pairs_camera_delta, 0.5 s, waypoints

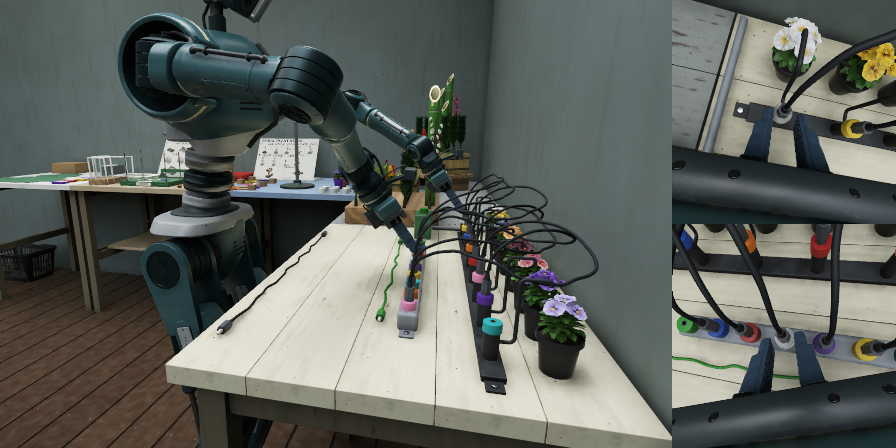R 162 43 900, 58 78 25, 11 23 -97, 23. L 367 -53 1225, 57 82 4, -24 21 -95, 23. Base. Camera 322, 0 -97 -22

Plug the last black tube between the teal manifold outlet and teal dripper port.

R: position x=-88 y=-44 z=-48 rotation rx=-10.1 ry=-12.9 rz=+8.9 | L: position x=-107 y=-48 z=-7 rotation rx=+14.3 ry=+11.5 rz=+11.7 | base forward=+0 left=+0 turn_left=+0.0
